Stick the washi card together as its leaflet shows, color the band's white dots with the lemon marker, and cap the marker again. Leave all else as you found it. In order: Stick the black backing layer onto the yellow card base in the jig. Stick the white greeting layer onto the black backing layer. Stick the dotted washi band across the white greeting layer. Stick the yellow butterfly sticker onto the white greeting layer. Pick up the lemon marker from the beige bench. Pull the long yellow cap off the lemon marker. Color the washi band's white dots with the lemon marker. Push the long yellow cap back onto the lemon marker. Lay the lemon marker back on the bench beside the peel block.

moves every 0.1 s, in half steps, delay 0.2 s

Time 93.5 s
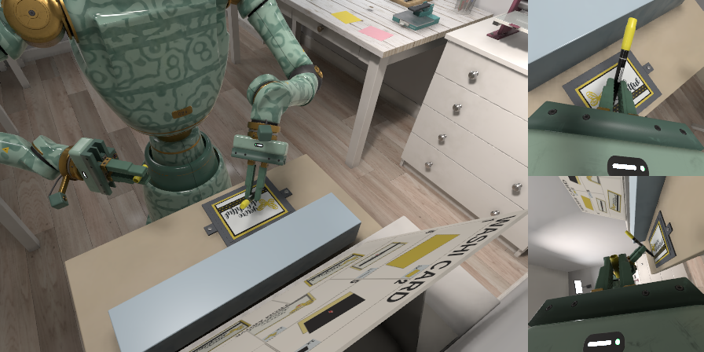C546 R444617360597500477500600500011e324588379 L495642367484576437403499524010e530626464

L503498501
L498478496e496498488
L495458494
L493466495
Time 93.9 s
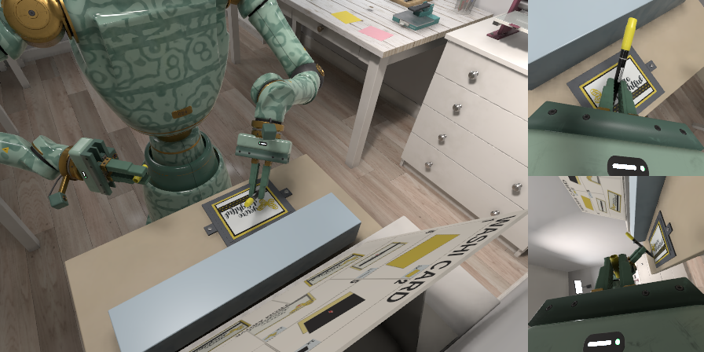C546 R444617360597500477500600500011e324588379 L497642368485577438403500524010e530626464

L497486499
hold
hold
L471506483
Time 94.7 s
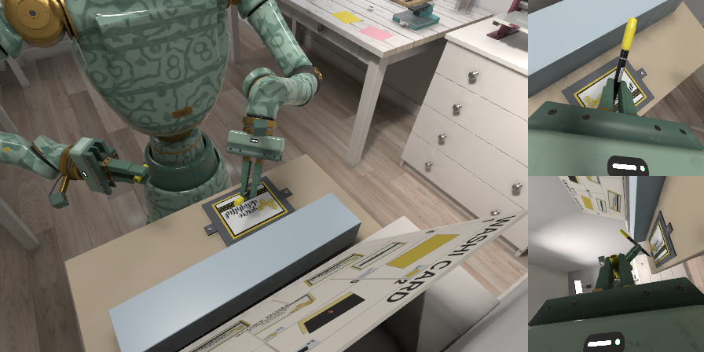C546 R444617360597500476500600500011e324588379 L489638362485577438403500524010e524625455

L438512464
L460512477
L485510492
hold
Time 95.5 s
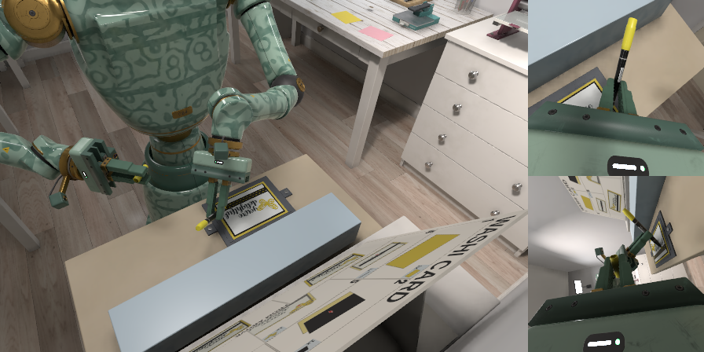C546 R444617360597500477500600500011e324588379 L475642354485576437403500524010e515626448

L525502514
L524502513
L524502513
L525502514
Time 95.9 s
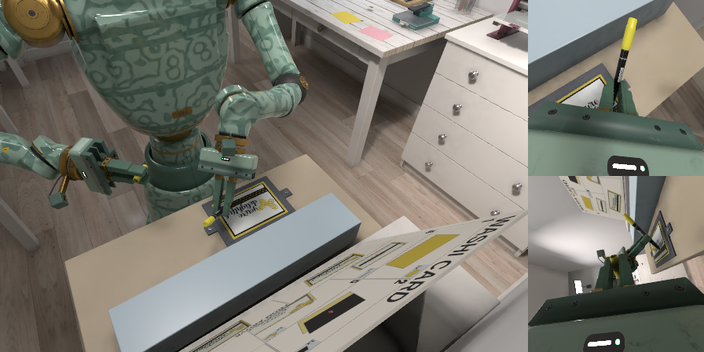C546 R444617360597500477500600500011e324588379 L480642357484576437403500524010e519626451

L525502514
L522502514
L522502514
L522502514
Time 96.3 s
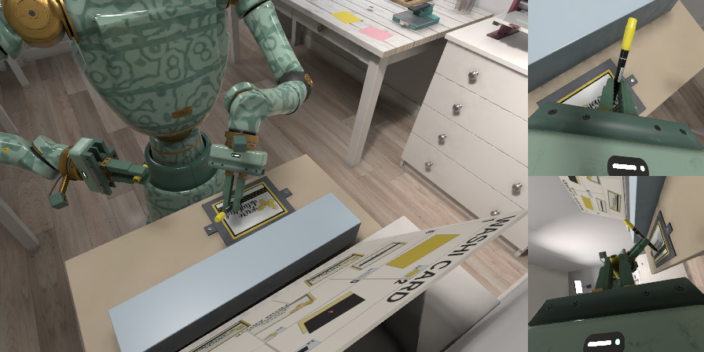C546 R444617360597500477500600500011e324588379 L484642359485576437403500524010e522627455

L522500514
L522500514
L522500514
L521500514
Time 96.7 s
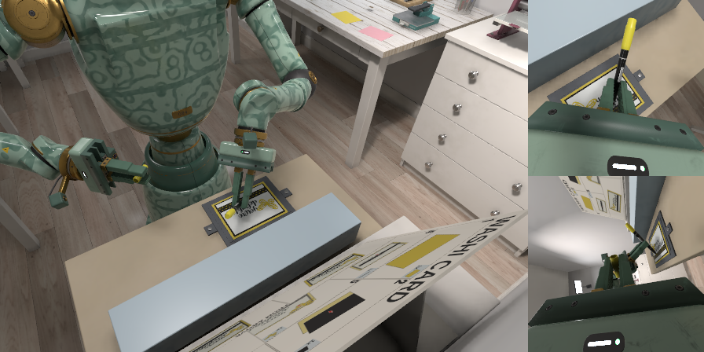C546 R444617360597500477500600500011e324588379 L489642362485576437403500524010e525627458

L522500514
L522500514
L521500512
L516500510
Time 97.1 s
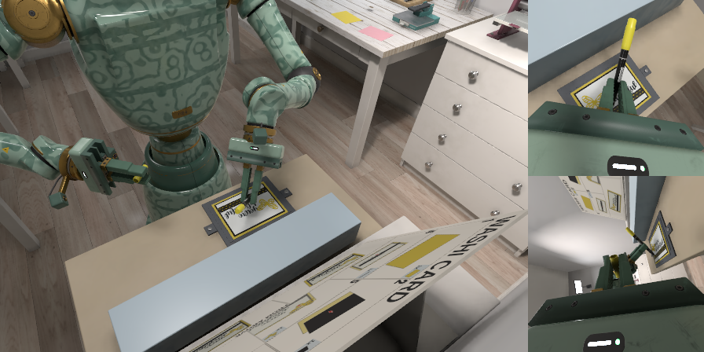C546 R444617360597500477500600500011e324588379 L494642365485576437403500524010e529626462

L512500507
L507500505
L503500501
L503494496
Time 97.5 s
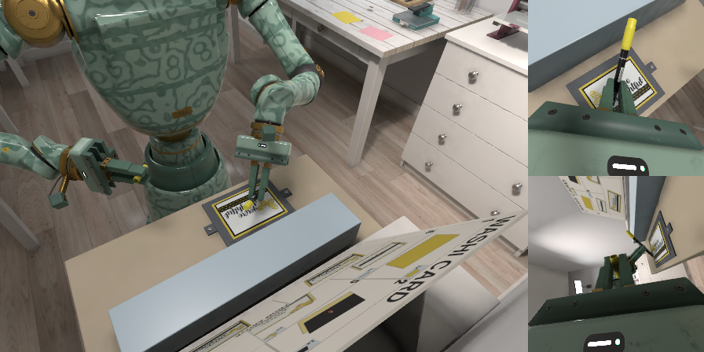C546 R444617360597500477500600500011e324588379 L497642367485577437403500524010e530626464

L505490491
L503496492
L499506498
hold
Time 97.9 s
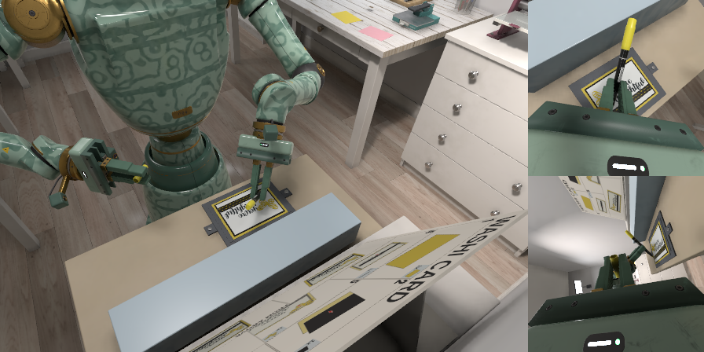C546 R444617360597500477500600500011e324588379 L498642366485577437403500524010e530625463

L501502502
L504500503
L507500505
hold
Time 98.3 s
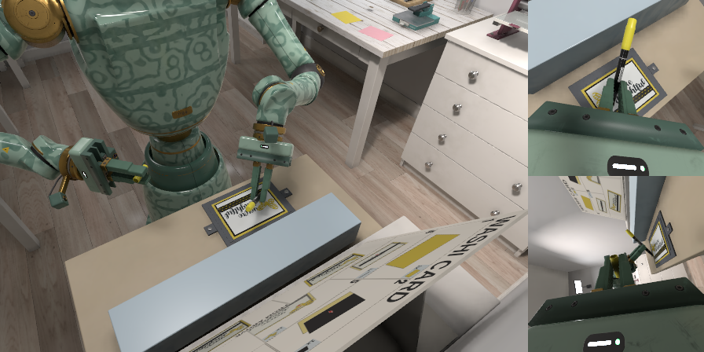C546 R444617360597500477500600500011e324588379 L498642366485576437403500524010e530626463

L501498502
L491478500
L482460500
L485468501
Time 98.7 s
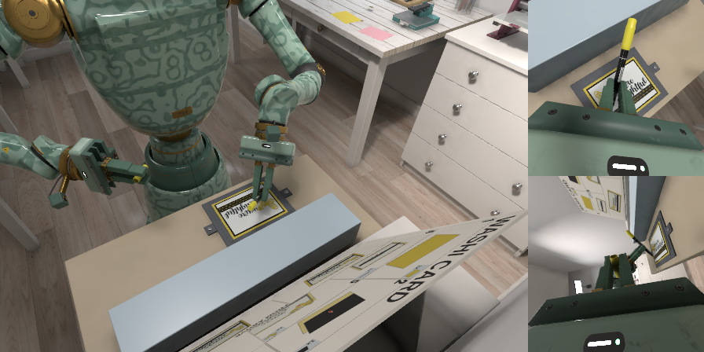C546 R444617360597500477500600500011e324588379 L498642366485577437403500524010e531625463

hold
L500498500
hold
hold
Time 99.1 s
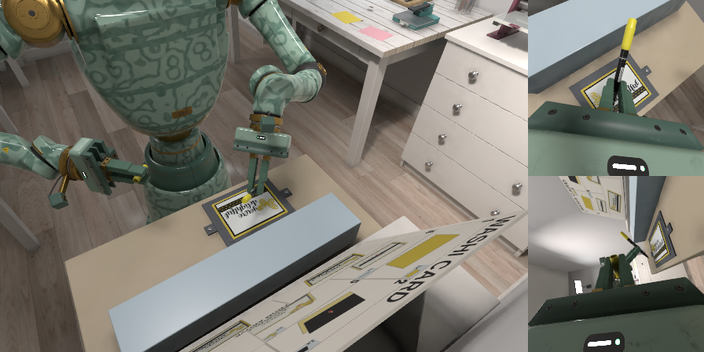C546 R444617360597500477500600500011e324588379 L496637366485576437403500524010e531624461

hold
R536500523 L496488488516500496500
R571500545 L493474477530500492500
R588502552e567574469 L490468471538500490500
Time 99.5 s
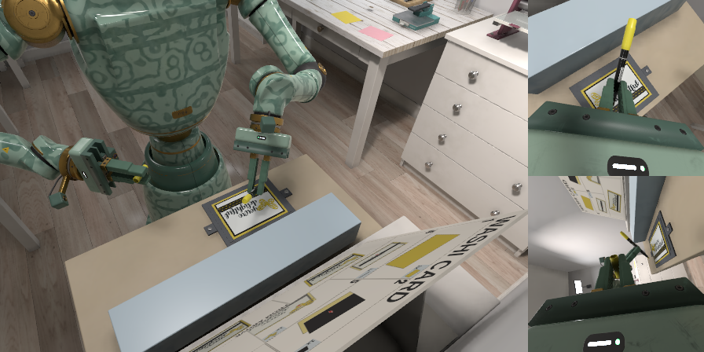C546 R446617362597500477500600500011e326590378 L496636365485579440403500524010e531622458

R587502555e579566465 L491466473538500490500
R588500557 L492464475537500489500
R587500555 L492464475537500489500
R590502547 L492464475538498490500
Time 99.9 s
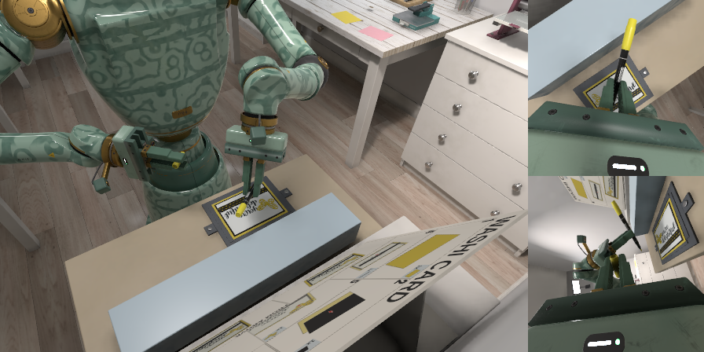C546 R465617373597499477501600500011e342605371 L494629359491593464403500524010e527606439

R593502539e607544483 L494464479538498490500
R594500523e606530483 L499466498535500489500
R593500508 L503472514531500491500
R595500498 L505484515520500495500
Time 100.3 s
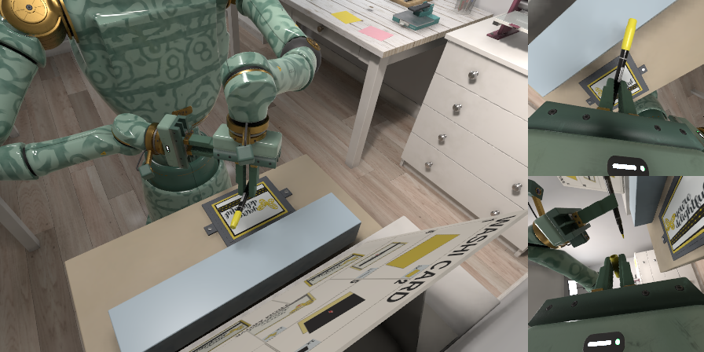C546 R485618381597499477501600500011e364615368 L493622356498600491403500524010e518588426

R588500492
R555498493 L499498503502500499500
hold
R499498498
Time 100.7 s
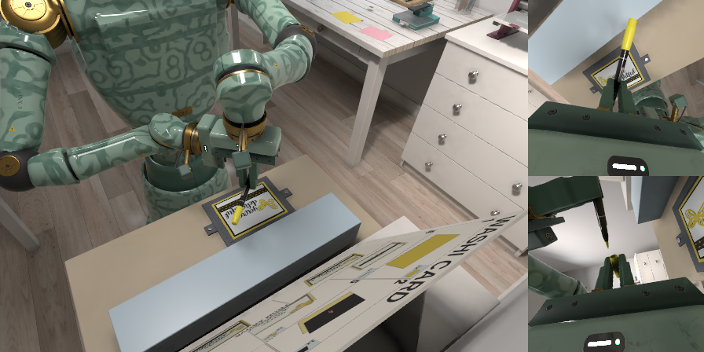C546 R502618380597500477500600500011e381618367 L493620358500600500403500524010e516583424

hold
hold
hold
L500502504492500502500
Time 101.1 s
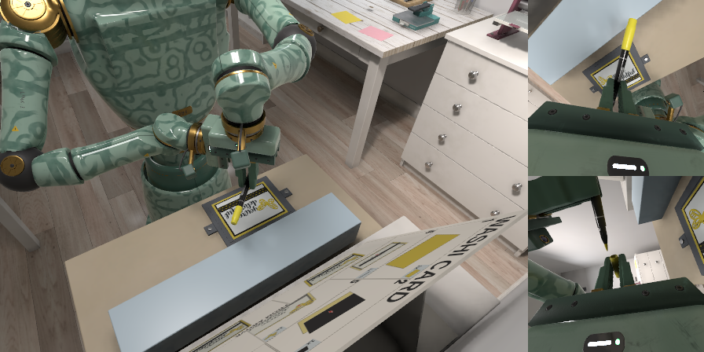C546 R502618380597500477500600500011e381618367 L493620358500600500403500524010e516583423

L501504511487500504500
L503502521488500504500
L505500529
L505500533e527512518
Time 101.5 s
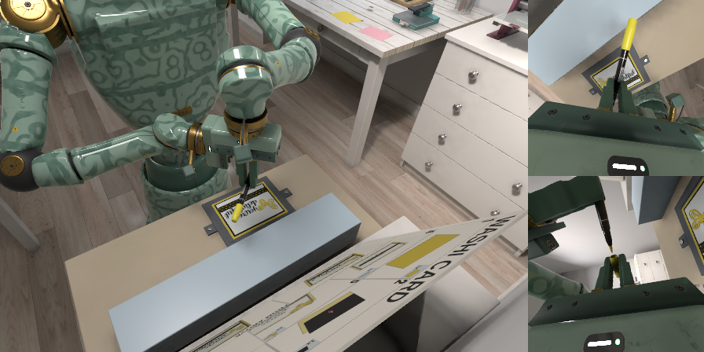C546 R502618380597500477500600500011e381618367 L494620360499600493403500523010e521587427

L508500534
R500498500 L507500528
L504500522
L503500521
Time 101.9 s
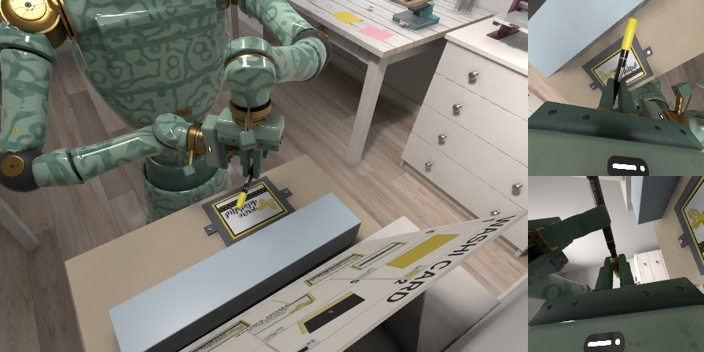C546 R502618380597500477500600500011e381618367 L495620366499600492403500523010e527589431

L503500519
L502502513
hold
L498502496
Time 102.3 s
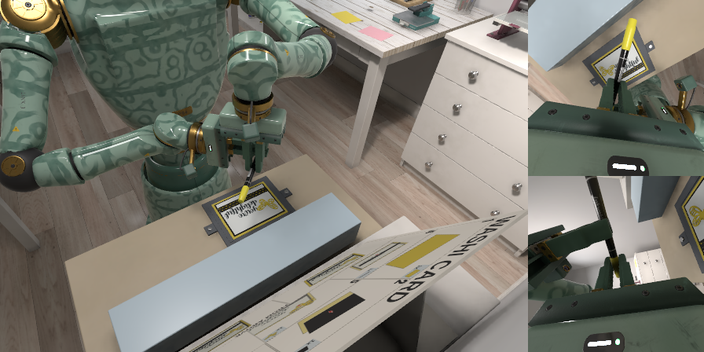C546 R502618381597500478500600500011e381618367 L496620369498600492403500523010e529589433

L496502488
L497502490
hold
hold
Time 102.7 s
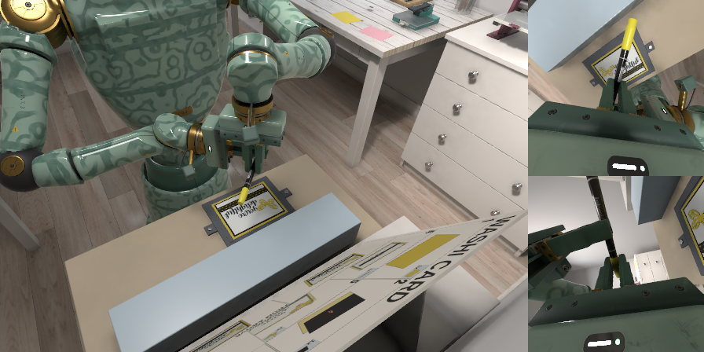C546 R502618380597500476500600500011e381618367 L495620367499600493403500524010e528588432

R501496506500500500518 L499502503
R496498506 L500502504
R475498508
R451500513
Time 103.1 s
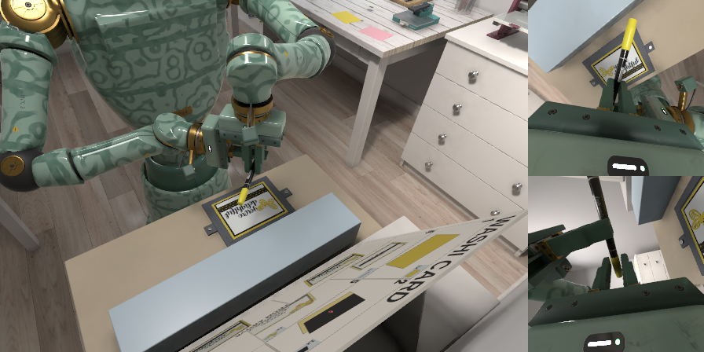C546 R502618380597500476500600500029e381618367 L495621368499600493403500524010e528589432

R436498516e443494502
R439500517
R462500510
hold
